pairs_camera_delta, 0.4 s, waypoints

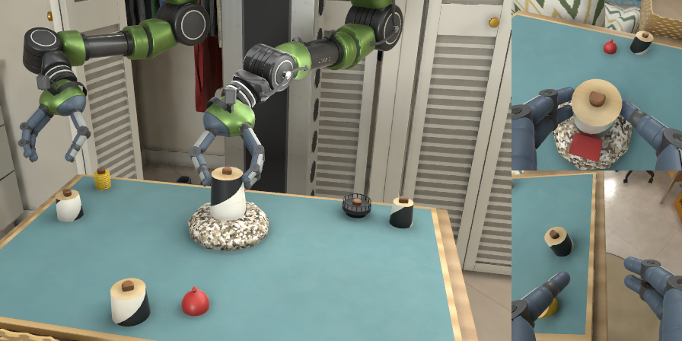R -395 -34 1016, -9 94 -33, -99 -6 11, 62, tips 0 -40 146, 12 39 147, -12 39 147. L -48 12 880, -1 90 -43, -100 0 2, 49, tips 0 33 145, 12 -33 147, -12 -34 146. Base. Camera 499, 0 -90 -43

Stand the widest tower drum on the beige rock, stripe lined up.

R: position x=+0 y=-1 z=+0 rotation rx=+0.2 ry=-0.1 rz=-0.3 grip=+1 thumb thumb_x=+0 thumb_y=-1 thumb_z=+0 index index_x=+0 index_y=+0 index_z=+0 middle middle_x=+0 middle_y=+0 middle_z=+0 | L: position x=+0 y=+1 z=+1 rotation rx=+0.1 ry=-0.2 rz=-0.5 grip=+21 thumb thumb_x=+0 thumb_y=+14 thumb_z=+0 index index_x=+0 index_y=-13 index_z=+0 middle middle_x=+0 middle_y=-12 middle_z=+0 | base forward=+0 left=+0 turn_left=+0.0
